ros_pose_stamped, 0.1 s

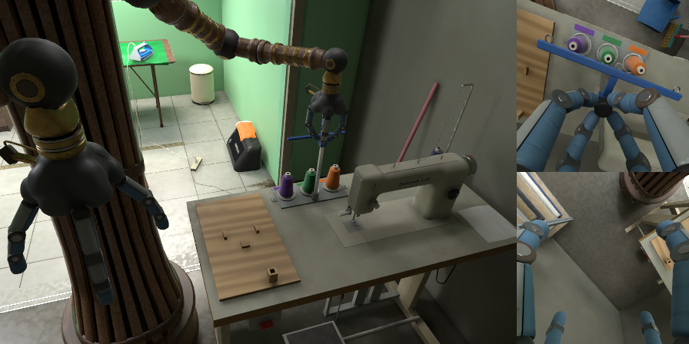R 678 -2 553, 0 0 -100, 0 100 0, 195, tips 0 -110 179, 109 0 179, 0 109 179, -109 0 179. L 228 794 308, 0 0 -100, -82 58 0, 24, tips 0 23 180, 22 -1 180, 0 -21 180, -22 0 179. Base. Camera 1165 37 1010, -71 37 -60, 45 89 3
right_pose: {position: {x: 0.6783, y: -0.0024, z: 0.5530}, orientation: {x: 0.000, y: -1.000, z: 0.001, w: 0.001}}
right_gripper: {position: 0.1954}
right_thumb: {thumb_x: 0.0000, thumb_y: -0.1096, thumb_z: 0.1789}
right_index: {index_x: 0.1094, index_y: 0.0000, index_z: 0.1790}
right_middle: {middle_x: 0.0000, middle_y: 0.1094, middle_z: 0.1790}
right_ring: {ring_x: -0.1094, ring_y: 0.0000, ring_z: 0.1790}
left_pose: {position: {x: 0.2283, y: 0.7939, z: 0.3077}, orientation: {x: -0.460, y: 0.888, z: -0.002, w: 0.002}}
left_gripper: {position: 0.0243}
left_thumb: {thumb_x: 0.0000, thumb_y: 0.0228, thumb_z: 0.1795}
left_index: {index_x: 0.0220, index_y: -0.0006, index_z: 0.1795}
left_middle: {middle_x: -0.0002, middle_y: -0.0211, middle_z: 0.1797}
left_ring: {ring_x: -0.0224, ring_y: 0.0004, ring_z: 0.1794}
base: {forward: 0.0000, left: 0.0000, turn_left: 0.000}

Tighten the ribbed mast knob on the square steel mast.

right_pose: {position: {x: 0.6783, y: -0.0022, z: 0.5529}, orientation: {x: 0.000, y: -1.000, z: 0.001, w: 0.000}}
left_pose: {position: {x: 0.2289, y: 0.7942, z: 0.3069}, orientation: {x: -0.386, y: 0.923, z: -0.001, w: 0.002}}
left_gripper: {position: 0.0073}
left_thumb: {thumb_x: 0.0000, thumb_y: 0.0126, thumb_z: 0.1744}
left_index: {index_x: 0.0079, index_y: 0.0004, index_z: 0.1725}
left_middle: {middle_x: 0.0003, middle_y: -0.0092, middle_z: 0.1726}
left_ring: {ring_x: -0.0082, ring_y: -0.0003, ring_z: 0.1724}
base: {forward: 0.0000, left: -0.0001, turn_left: 0.000}
